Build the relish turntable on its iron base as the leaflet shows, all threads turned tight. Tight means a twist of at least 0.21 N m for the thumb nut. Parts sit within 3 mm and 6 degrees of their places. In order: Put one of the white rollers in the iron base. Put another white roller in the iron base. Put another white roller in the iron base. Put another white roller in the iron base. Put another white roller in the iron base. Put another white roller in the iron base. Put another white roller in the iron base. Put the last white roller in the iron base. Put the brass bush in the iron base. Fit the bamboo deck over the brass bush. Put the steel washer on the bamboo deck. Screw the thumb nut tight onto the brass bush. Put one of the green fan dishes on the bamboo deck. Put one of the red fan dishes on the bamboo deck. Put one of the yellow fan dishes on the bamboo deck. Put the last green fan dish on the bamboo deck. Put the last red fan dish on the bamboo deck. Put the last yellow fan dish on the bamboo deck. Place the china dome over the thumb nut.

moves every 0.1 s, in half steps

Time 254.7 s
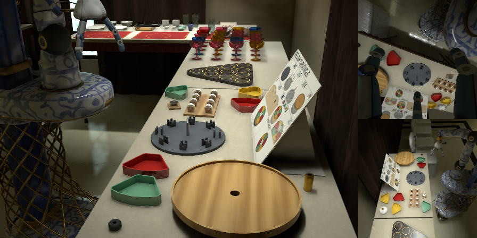C522 R437558531500600500531500595142t500418647i571541647m429541647e384477591

hold
Rt500506500i495497500m505497500
Rt500512500i490494500m510494500
R500498500i490494500m510494500
Rt500509499i491495499m509495499
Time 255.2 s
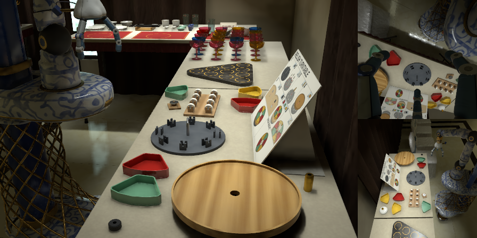C522 R437557531500600500531500595125t500429647i561535647m439535647e384477591

R500500500t500506500i491495500m509495500
Rt500506500i490495500m510495500
Rt500506500i490494500m510494500
Rt500507500i490494500m510494500
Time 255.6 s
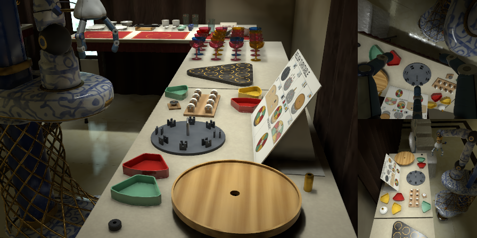C522 R437558531500600500531500595106t500436647i551530647m449530647e384477591

Rt500507500i490494500m510494500
Rt500508500i490494500m510494500
Rt500508500i490494500m510494500
Rt500509500i490494500m510494500
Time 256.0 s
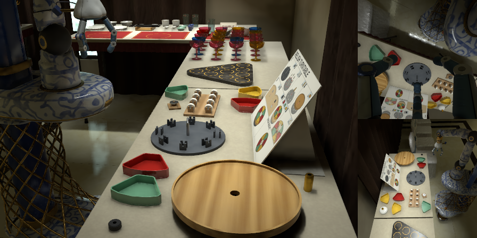C522 R437558531500600500531500595082t500445647i540523647m460523647e384477591

Rt500509500i489494500m511494500
Rt500509500i495497500m505497500
Rt500512500i495497500m505497500
Rt500512500i497498500m503498500
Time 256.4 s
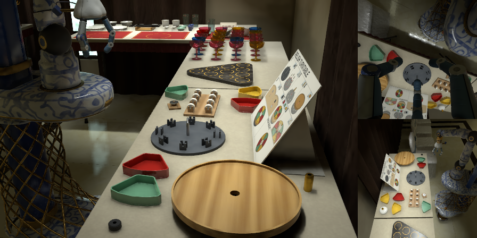C522 R437558531500600500531500595059t500459647i531518647m469518647e384477591

Rt500501499i497498499m503498499
Rt500511497i483490494m517490494
Rt500503500i499500500m501500500
Rt500510498i490494497m510494497
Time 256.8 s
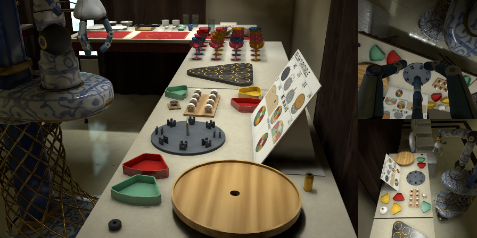C522 R437558531500600500531500595040t500467646i522513645m478513645e384477591

Rt500500502i508505503m492505503
hold
Ri507504502m493504502
Rt500499500
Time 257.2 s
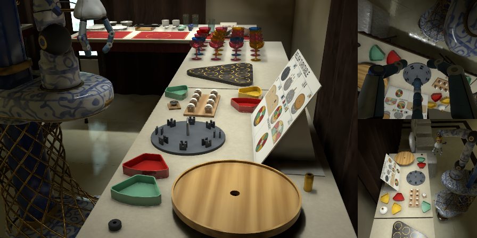C522 R437558531500600500531500595049t500467647i528516647m472516647e384477591

hold
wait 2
B501499506
B505498521
B509497537
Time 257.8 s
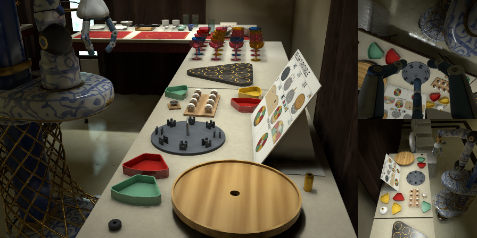C522 R440558532501600500527500596050t500467646i528516647m472516647e385477590

B510496544
B509497540
B505498525
hold
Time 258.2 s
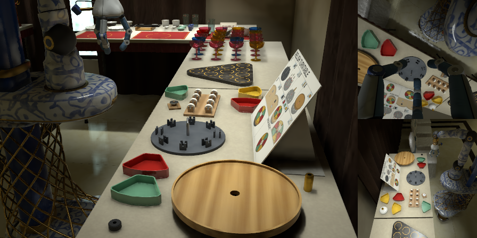C522 R449558537500600500518500598050t500467646i528516647m472516647e389477589

hold
hold
hold
R518514513502506502500
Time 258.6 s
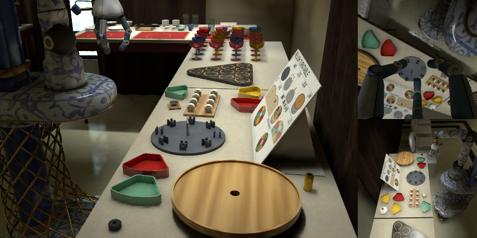C522 R448558537500600500518500598050t500467646i528516647m472516647e388477589

R539530530503514504500
R560548545505524505500
R572558557507530507500
R581564562507530507500
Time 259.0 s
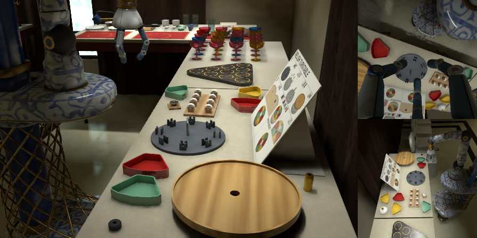C522 R462569547496600505536497593050t500467646i528516647m472516647e398477585

R583566564509532505500
R583566564509532503500
R583566564509532503500
R583566564511532502500
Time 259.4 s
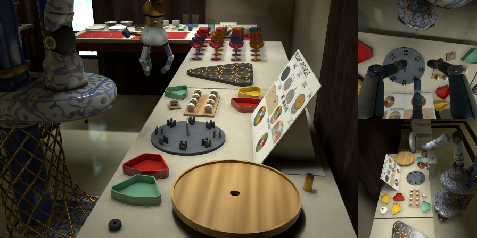C522 R480583561493599512557494582050t500467646i528516647m472516647e416480579

R583566564511532502500
R583566564511532502500
R583566564510532500500
R583566562510534498500
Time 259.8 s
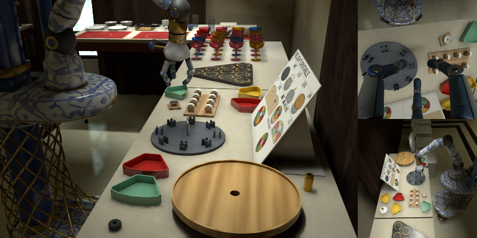C522 R499598575495598521575490565050t500467646i528516647m472516647e435488577

R583566562510534498500
R583566564512532498500
R583566564512532498500
R581564562512532496500
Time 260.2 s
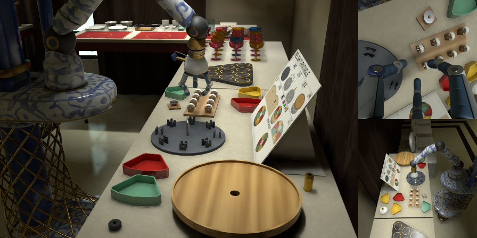C522 R517613589500596529589487544050t500467646i528516647m472516647e452500578

R576560557510530496500
R560546545508524497500
R543532532506518497500
R523516517503510495500
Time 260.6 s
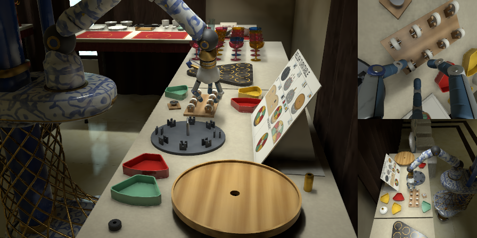C522 R528621597505594533594484529050t500467646i528516647m472516647e461511580

hold
hold
hold
R500516502
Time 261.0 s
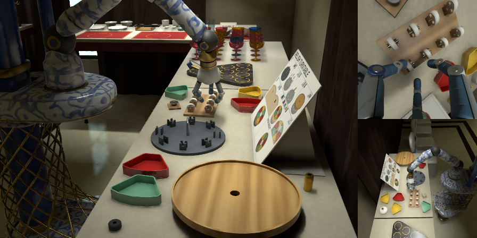C522 R529622598507594533594483528050t500467646i528516647m472516647e462511580

R497534505
R496542503
R498536500
R500522500
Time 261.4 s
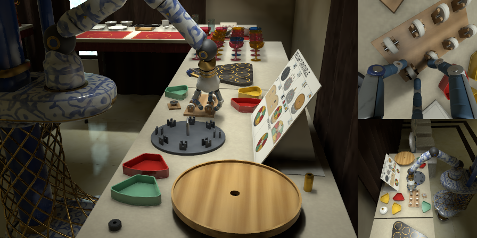C522 R528631599507594534594483528050t500467646i528516647m472516647e464515579

hold
hold
Rt500502500i497499500m503498500
Rt500508500i496497500m505497500
Rt500510500i496497500
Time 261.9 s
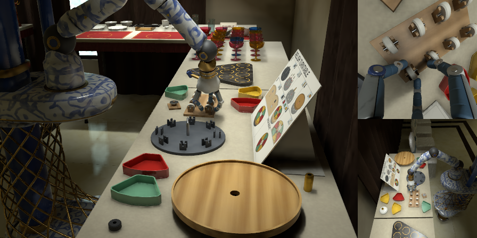C522 R529631599507594533594483528045t500469646i526515647m474515647e465516579

Rt500505500i496497500m505497500
R500500500t500499500i495498500m505497500
R500500500t500502499i498499499m502499499
Rt500507498i495497498m505497498
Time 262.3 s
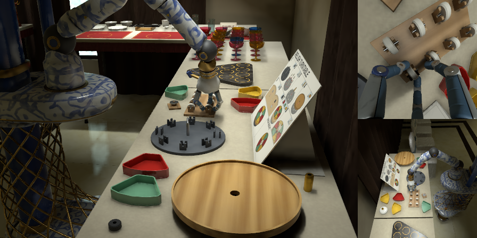C522 R528631599507594533594483528036t500473647i522513647m478513647e465516579

hold
Rt500507498i496498498m505496498
Ri497498499m505495498
Rm505494497
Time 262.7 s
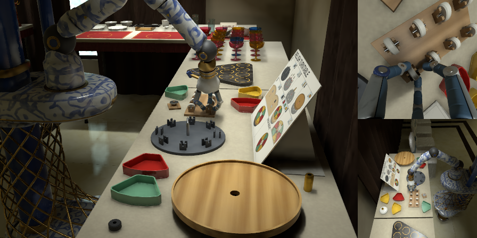C522 R528631599507594533594483528031t500476646i518510644m479514646e465516579

hold
Rm506493497
R500496500
R500476500i499500499
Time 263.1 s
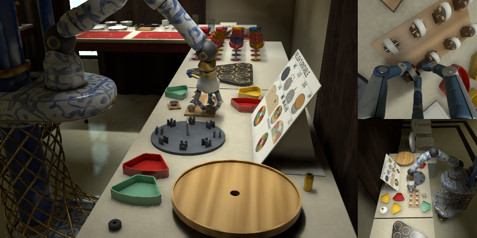C522 R528631599507594533594483528030t500476646i517509644m479514646e465516579

R497454496t500506498
R486442478m506492497
R473446456
R458464430i499499500
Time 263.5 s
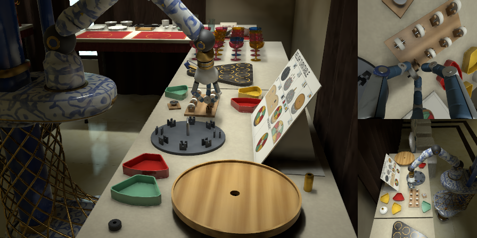C522 R525620594508594533594482528029t500476646i516509643m479514646e459508578

R447484411500498502500t500507498
R444500406m506491497e473482458
R448514415500498500500e482492460
R464526441e495504466
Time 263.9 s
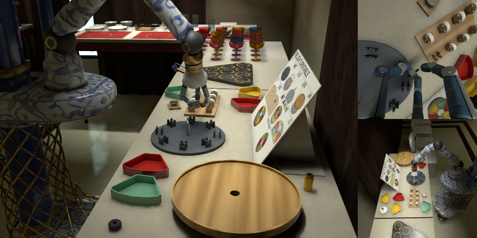C522 R514619575508594534594482529028t500476646i515508643m479514646e453504568

R480532465e504514477
R492522485500500502500e506512489
hold
hold
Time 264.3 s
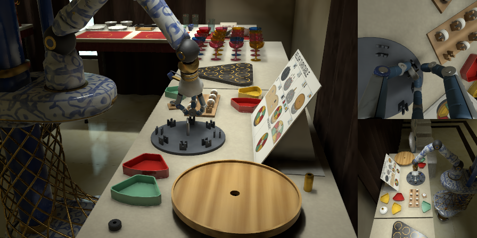C522 R511624570507594534594482529028t500476647i515508643m479514646e453506565

hold
R497506505498498500500
R495512509
R497510507500498500500
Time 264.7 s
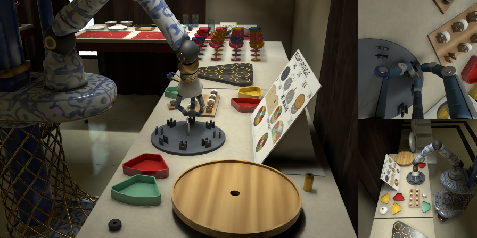C522 R510625572507594533594483530028t500476647i515508643m479514646e454506565

hold
hold
hold
R502502500
R502506500
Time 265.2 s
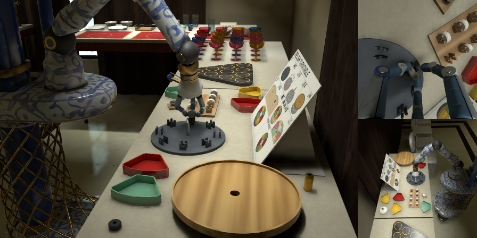C522 R511626572506594534594483530028t500476647i515508643m479514646e454506565

R500510500
R500514500
R500518500
R500518500
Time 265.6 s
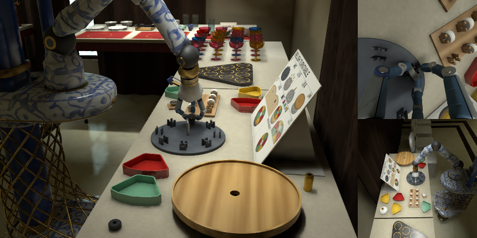C522 R511629572506594534594483530028t500476647i515508643m479514646e455508564

R500512498
R500508498t500505498m505493498
Rt500502499m501498499
Rt500499500m499500500
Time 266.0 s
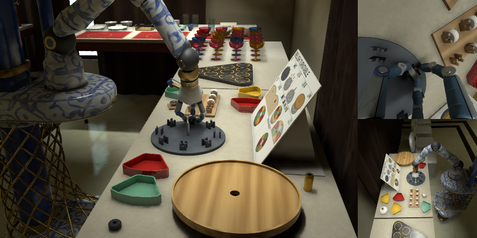C522 R511631571506594534594483530029t500475647i515508643m478514646e456510564

Rt500499500i501501500m499501500
Rt500498500i502501500m498501500
Rt500498500i503502500m498501500
Rt500494500i507504501m495502500
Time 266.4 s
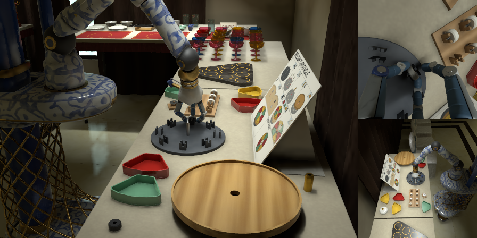C522 R511631571506594534594483530034t500473647i517509643m476515647e456510564

Ri508505502
Ri508505503m497500500
Ri506504502
hold
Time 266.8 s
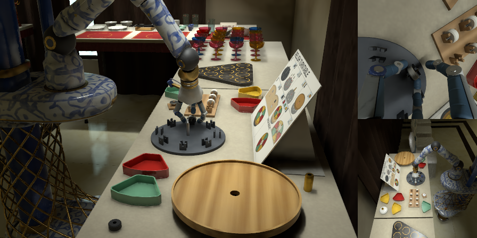C522 R511631571506594534594483530046t500468647i525515646m472516647e456510564

Ri503501501
hold
hold
R498478500
R498458502t500499500i501501500m499501500
